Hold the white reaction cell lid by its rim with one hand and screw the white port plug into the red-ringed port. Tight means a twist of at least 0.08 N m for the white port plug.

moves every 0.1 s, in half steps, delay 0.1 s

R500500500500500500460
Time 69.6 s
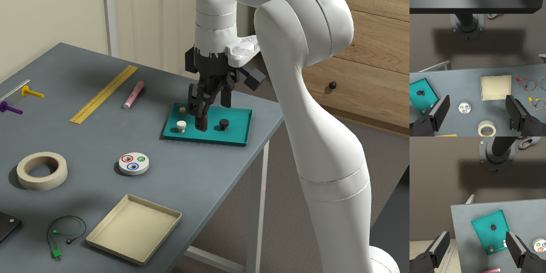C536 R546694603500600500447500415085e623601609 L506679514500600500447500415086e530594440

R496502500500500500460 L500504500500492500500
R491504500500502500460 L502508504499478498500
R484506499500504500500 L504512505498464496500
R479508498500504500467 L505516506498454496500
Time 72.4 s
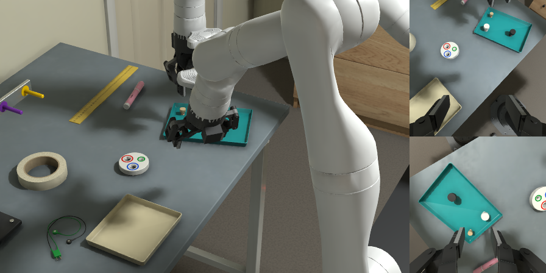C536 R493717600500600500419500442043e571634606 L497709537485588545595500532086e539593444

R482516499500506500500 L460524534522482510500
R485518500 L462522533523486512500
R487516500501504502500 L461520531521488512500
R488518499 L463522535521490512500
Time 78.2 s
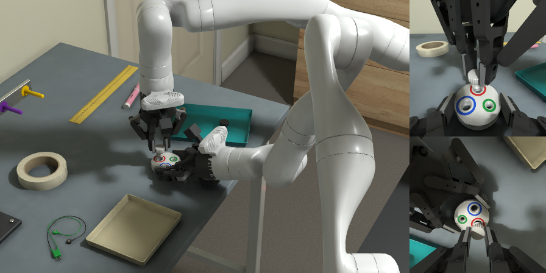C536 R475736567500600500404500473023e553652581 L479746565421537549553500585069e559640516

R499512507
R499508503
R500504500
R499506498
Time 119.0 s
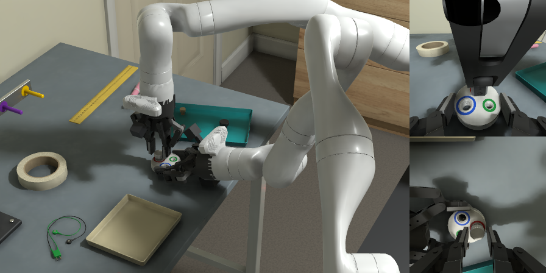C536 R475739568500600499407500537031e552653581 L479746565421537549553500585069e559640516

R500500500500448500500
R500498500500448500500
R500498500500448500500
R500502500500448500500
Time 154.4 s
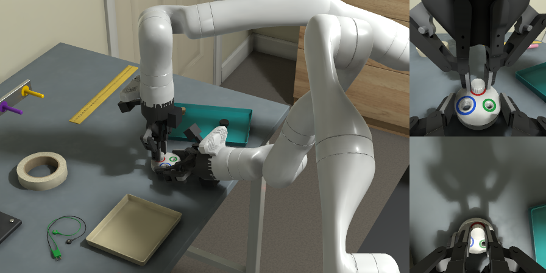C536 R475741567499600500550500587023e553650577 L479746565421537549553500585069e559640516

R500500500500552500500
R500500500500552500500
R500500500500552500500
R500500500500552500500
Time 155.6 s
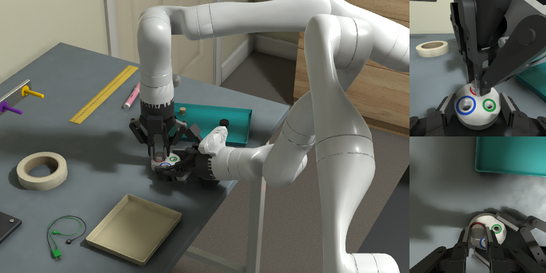C536 R475741568500600500598500482023e553649572 L479746565421537550553500585069e559640516

R500500500500552500500
R500500500500552500500
R500500500500552500500
R500500500500552500500
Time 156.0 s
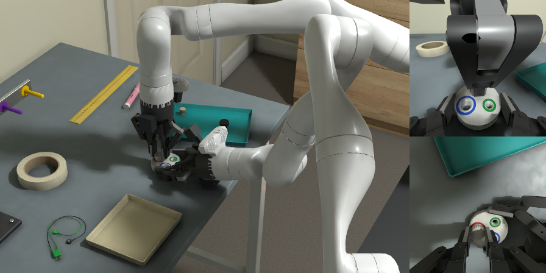C536 R475741567500600501586500449023e553649571 L479746565421537549553500585069e559640516

R500500500500552500500e498504501
R500500500500552500500
R501500502500550500500
R500500500500530500500
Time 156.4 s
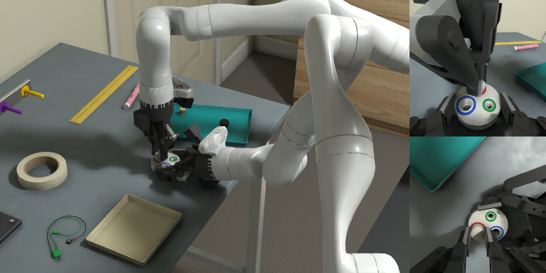C536 R475741568500600501555500417023e553649570 L479746565421537550553500585069e559640516

R500500500500510500500
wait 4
R500502500
hold
hold
R500502500500498500510
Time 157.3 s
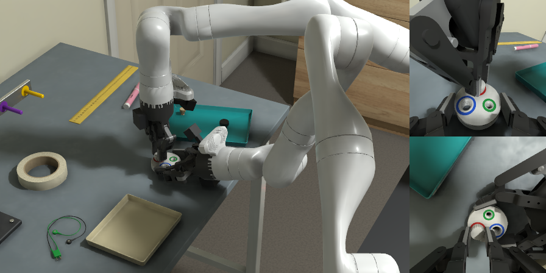C536 R475741567500600500552500414023e553649569 L479746565421537549553500585069e559640516

R500502500500498500508
R500502500500496500500
R500502500500490500500
R500502500500474500500
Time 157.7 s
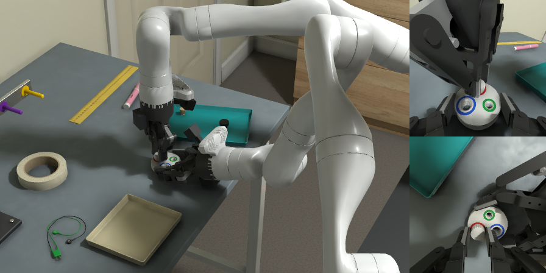C536 R475741567500600500554500416030e553650569 L479746565421537549553500585069e559640516

R498498501500456500500
R500498500500448500500
R500500500500446500500
R500500500500446500500
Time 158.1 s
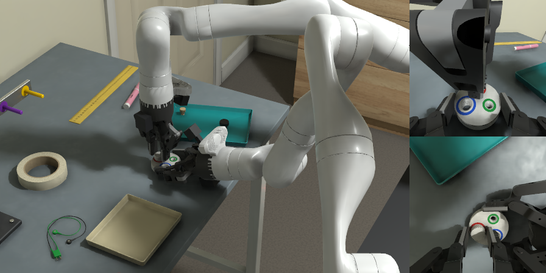C536 R475741568500600501579500438031e553650570 L479746565421537549553500585069e559640516

R498500501500448500500
R500500500500448500500
R500502500500448500500
R501500502500448500500
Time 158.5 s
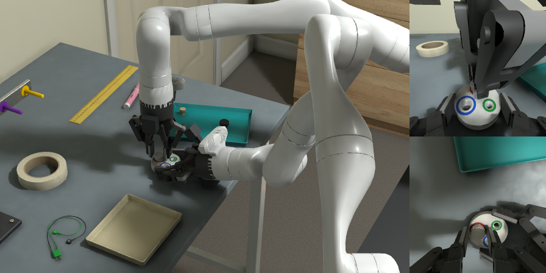C536 R475741567500600500597500475031e552650572 L479746565421537549553500585069e559640516

R501500502500448500500
R500500500500448500500
R499500498500448500500
R500500500500448500500
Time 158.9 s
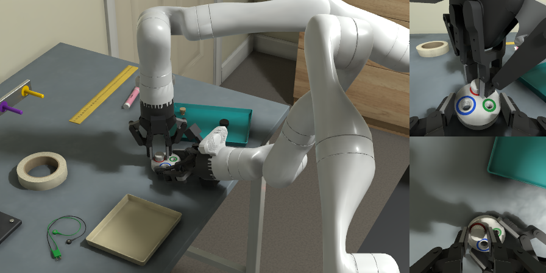C536 R475741568500600501598500520031e553650573 L479746565421537549553500585069e559640516

R500502500500448500500
R500500500500448500500
R500500500500448500500
R498500501500446500500
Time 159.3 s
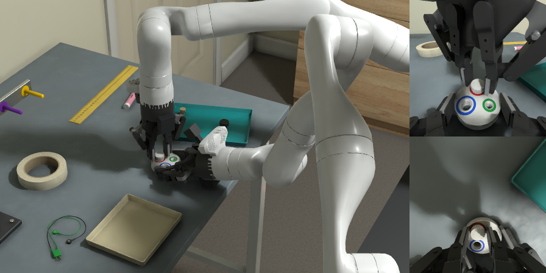C536 R475741567500600501585500553031e553650574 L479746565421537549553500585069e559640516

R500500500498446501500
R500500500498448501500e503500516
R498498501501448502500e502500514
R499500498500448500500
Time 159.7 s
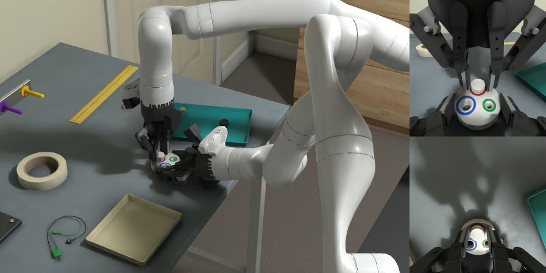C536 R475741568499600500552500585031e553650577 L479746565421537549553500585069e559640516

R502502499500448500500
R499500503500448500500
R498498501500448500500
R500500500500448500500
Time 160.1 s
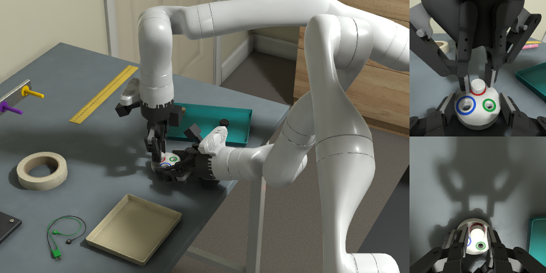C536 R475741568499600500514500599031e553651578 L479746565421537549553500585069e559640516

R503502501500448500500
R500500500500448500500
R499498498500448500500
R499500498500446500500
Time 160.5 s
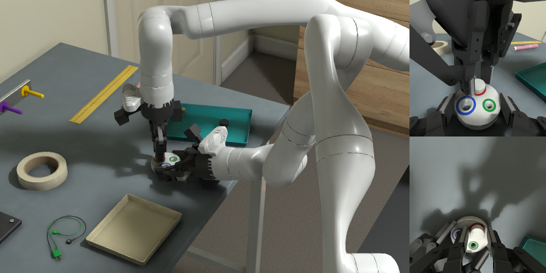C536 R475741568499600500479500598031e553652579 L479746565421537549553500585069e559640516

R500502500500446500500
R500502500500448500500
R501500502500448500500
R500500500500448500500
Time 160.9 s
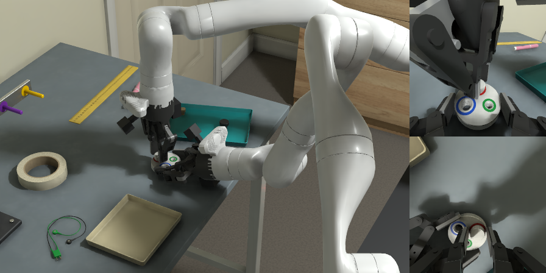C536 R475741567499600500441500581031e552652580 L479746565421537549553500585069e559640516

R500500500499448498500
R500502500499448498500
R500500500500448500500
R500500500500448500500
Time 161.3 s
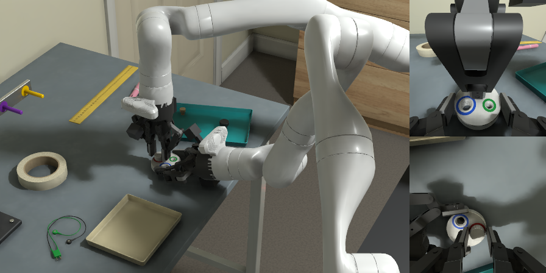C536 R475741568500600500411500546031e552654581 L479746565421537549553500585069e559640516

R500500500500448500500
R501500502500448500500
R500500500500448500500
R499500498500446500500
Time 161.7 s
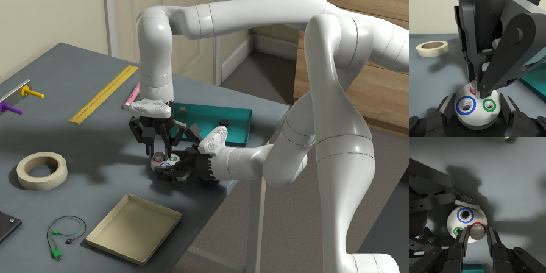C536 R475741568500600500401500513031e552654582 L479746565421537549553500585069e559640516

R500502500500446500500
R500500500500448500500e498510510
R500500500500452500500
R500500500500470500500
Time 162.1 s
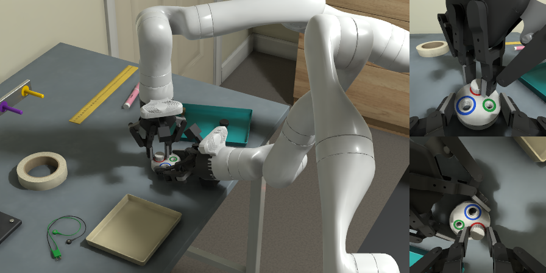C536 R475741568500600500404500472031e552655583 L479746565421537549553500585069e559640516

hold
R500500500
hold
R500500500500500500487
hold
R500500500500502500500
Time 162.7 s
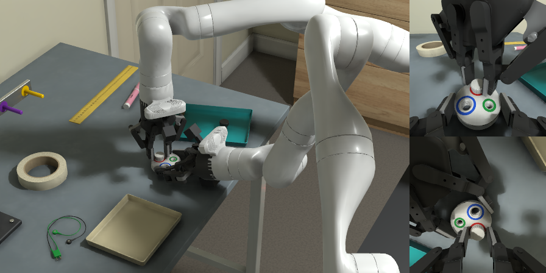C536 R475741568500600500407500464031e552656584 L479746565421537549553500585069e559640516

R500500500500506500500
R500500500500510500500
R500500500500526500500
R500500500500544500500
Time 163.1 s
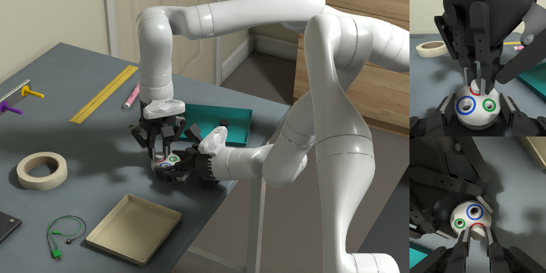C536 R475741568500600500405500470023e552656584 L479746565421537549553500585069e559640516

R500500500500552500492
R500500500500554500500
R500500500500554500500
R500500500500552500500
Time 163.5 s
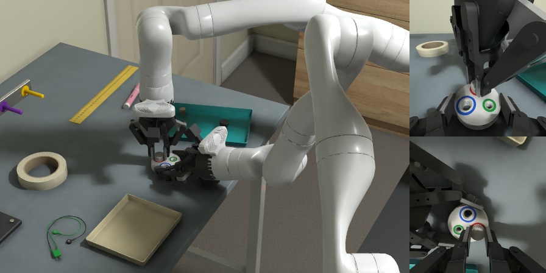C536 R475741568500600500400500510023e552655583 L479746565421537549553500585069e559640516

R500500500500552500500
R500500500500552500500
R500500500500552500500
R500500500500552500500
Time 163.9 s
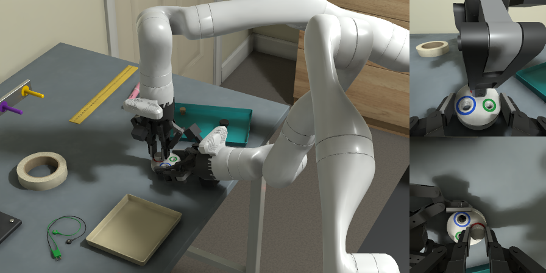C536 R475741568500600500412500548023e552654582 L479746565421537549553500585069e559640516

R500500500500552500500
R500500500500552500500
R500500500500552500500
R500500500500554500500
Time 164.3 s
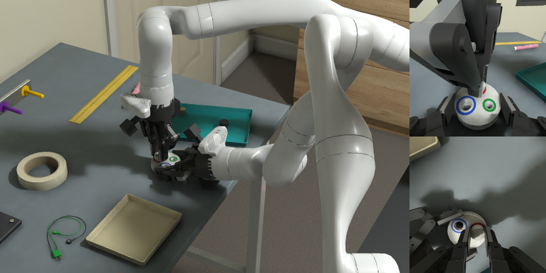C536 R475741568500600500439500579023e552653581 L479746565421537549553500585069e559640516

R500500500500554500500
R500500500500552500500
R498500501500552500500
R498500501500552500500
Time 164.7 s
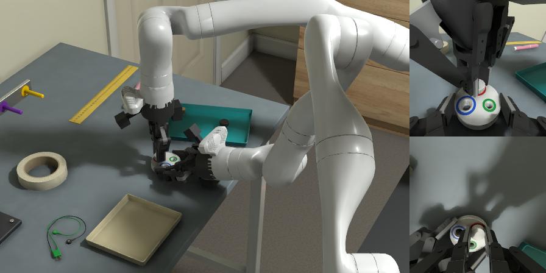C536 R475741568500600500475500597023e553652579 L479746565421537549553500585069e559640516

R498500501500552500500e500500500
R500500500500552500500e501498502
R500500500500552500500
R500500500500552500500
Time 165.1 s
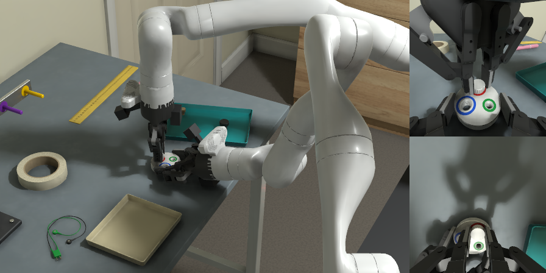C536 R475741568500600500516500599023e553651579 L479746565421537549553500585069e559640516

R500500500500554500500
R500500500500554500500
R500500500500552500500
R500500500500552500500
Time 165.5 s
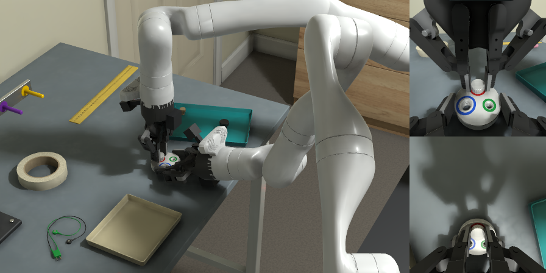C536 R475741568500600500558500581023e553651577 L479746565421537549553500585069e559640516

R500500500500552500500
R500500500500552500500
R498500501500552500500
R498500501500552500500
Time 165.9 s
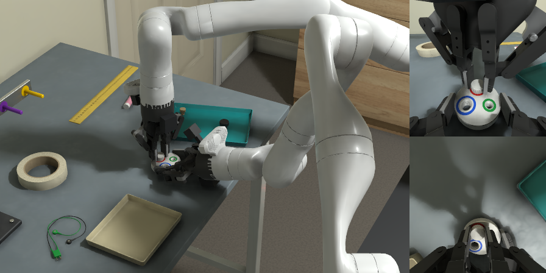C536 R475741568500600500583500556023e553650575 L479746565421537549553500585069e559640516

R500500500500554500500
R500500500500554500500
R500500500500552500500
R500500500500552500500
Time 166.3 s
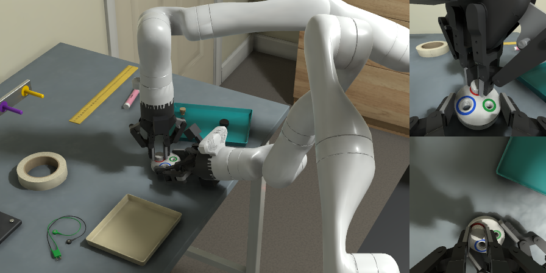C536 R475741567500600500599500513023e553650573 L479746565421537549553500585069e559640516

R500500500500552500500
R500500500502552499500
R500500500500552500500
R500500500500552500500
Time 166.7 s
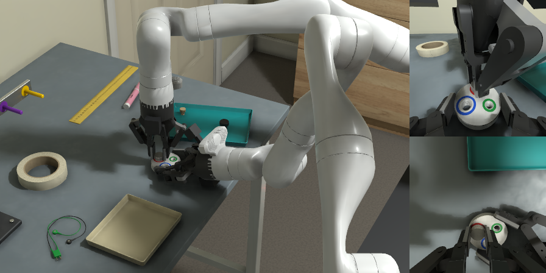C536 R475741567500600501597500478023e553650572 L479746565421536550553500585069e559640516

R500500500500552500500
R500500500500552500500
R500500500500552500500e500502500
R500500500500552500500
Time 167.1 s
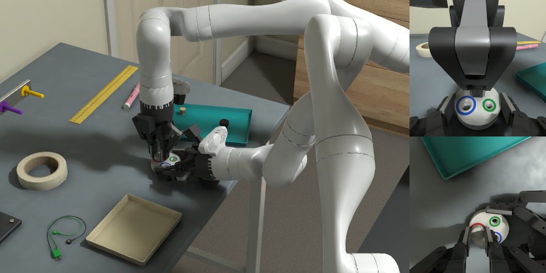C536 R475741567500600500578500437023e553650570 L479746565421537549553500585069e559640516

R500500500500554500500
R500500500500550500500
R500500500500530500500
hold
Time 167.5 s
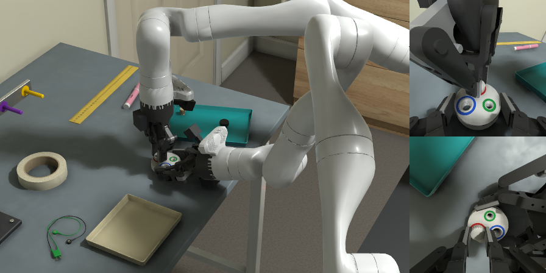C536 R475741567500600500553500415023e553650570 L479746565421537549553500585069e559640516

hold
R500500500500498500510
R500500500500498500508
R500500500500496500500
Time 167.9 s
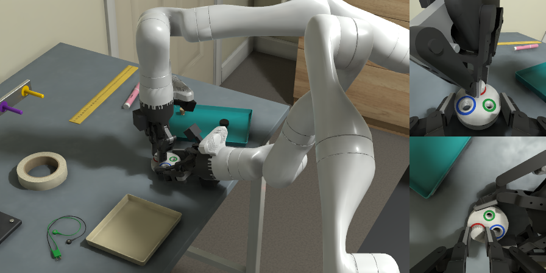C536 R475741567500600500553500415023e553650569 L479746565421537549553500585069e559640516

R500500500500490500500
R500500500500472500500
R500500500500456500500
R500500500500448500500
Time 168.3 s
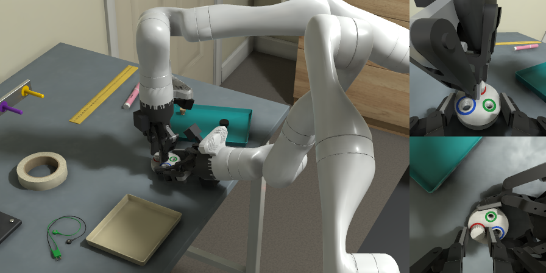C536 R475741567500600500569500427031e553650570 L479746565421537549553500585069e559640516

R500502500500446500500
R501502502500446500500
R501500502500446500500
R500500500500446500500
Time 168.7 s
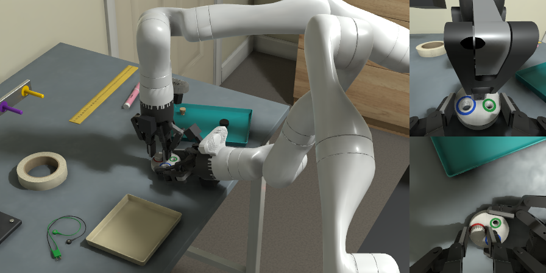C536 R475742568500600500590500457031e553650571 L479746565421537549553500585069e559640516

R500498500500446500500
R500500500500448500500
R498500501500448500500
R499502498500446500500
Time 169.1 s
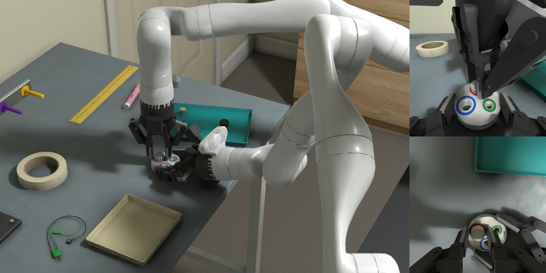C536 R475741568500600500600500497031e553650573 L479746565421537549553500585069e559640516

R500500500501446502500
R500500500501446502500
R500498500500446500500
R502500499499448498500
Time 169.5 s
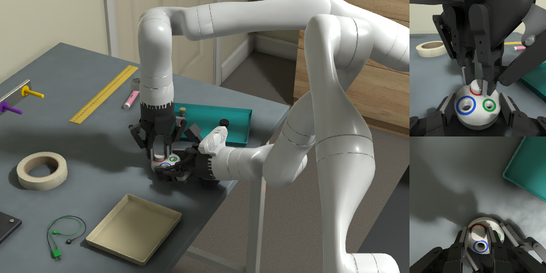C536 R475741567499600501590500543031e553650574 L479746565421537549553500585069e559640516

R501502502500448500500
R498500501501446502500e500502515
R500498500500446500500e500504513
R500500500500448500500
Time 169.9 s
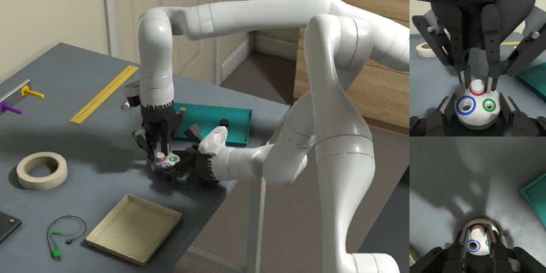C536 R475741568499600500569500572031e553650576 L479746565421537549553500585069e559640516

R499502498500448500500
R500500500500446500500
R501500502500446500500
R500500500500446500500
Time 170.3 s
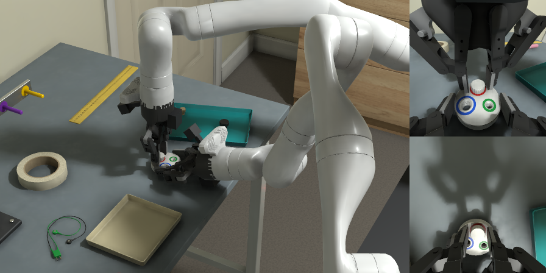C536 R475741568499600500530500596031e553651578 L479746565421537549553500585069e559640516

R499500498500446500500
R500500500500448500500
R499500503500450500500
R500500500500450500500
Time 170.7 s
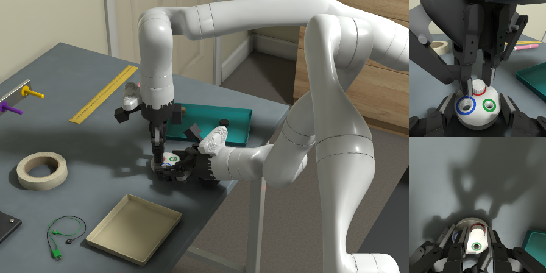C536 R475741568499600500494500600031e553651579 L479746565421537549553500585069e559640516

R499500498500450500500
R500500500500448500500
R500500500499450498500
R500500500499450498500
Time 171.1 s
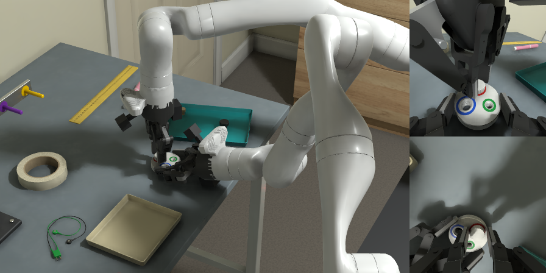C536 R475741568500600500452500588031e552652580 L479746565421537549553500585069e559640516

R500502500500448500500
R500500500500448500500
R500500500500450500500
R500500500498450501500
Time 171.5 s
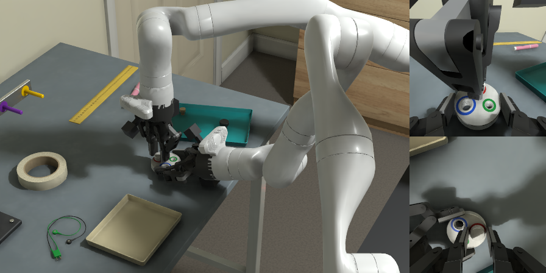C536 R475741567500600500422500562031e552653581 L479746565421537549553500585069e559640516

R501500502500450500500e499510516
R501500502500450500500
R499500498500450500500
R500500500500450500500
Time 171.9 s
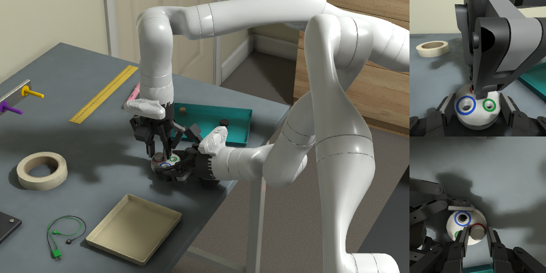C536 R475741568500600500404500527031e552655583 L479746565421537549553500585069e559640516

R500500500499448498500
R500502500500448500500
R500502500500450500500
R500500500500456500500
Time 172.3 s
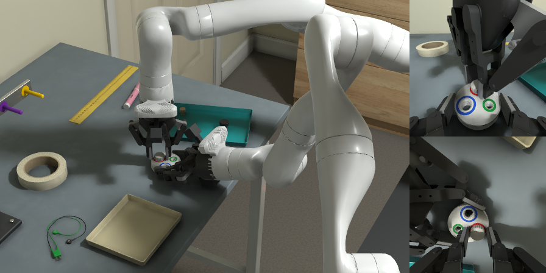C536 R475741568500600499401500488031e552656584 L479746565421537549553500585069e559640516

R500500500500474500500
hold
hold
R500500500500500500488
hold
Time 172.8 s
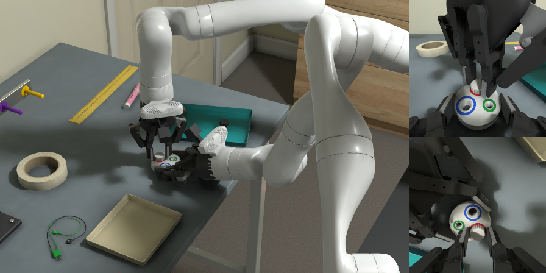C536 R475741568500600499403500476031e552656584 L479746565421537549553500585069e559640516

R500500500500502500500
R500498500500504500500
R500498500500510500500
R500498500500528500492
